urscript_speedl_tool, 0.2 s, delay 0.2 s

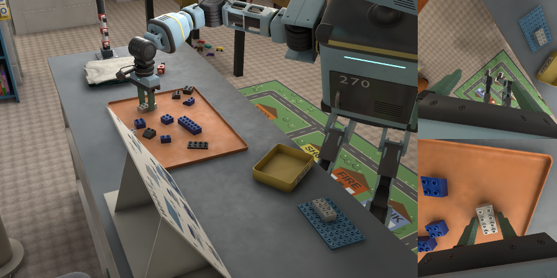R -219 757 1378, 0 100 -1, -68 0 73, 43. L 541 545 874, 0 100 0, -89 0 46, 110. Base. Camera 780, 0 55 84, 100 0 0

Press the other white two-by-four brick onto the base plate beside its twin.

speedl(in_tool([0.000, 0.000, 0.000, 0.00, 0.00, 0.00]), a=5) # right
rq_move(255) # right
speedl(in_tool([0.000, 0.000, 0.000, 0.00, 0.00, 0.00]), a=5) # left
rq_move(0) # left
set_base([0.000, 0.000, 0.00])
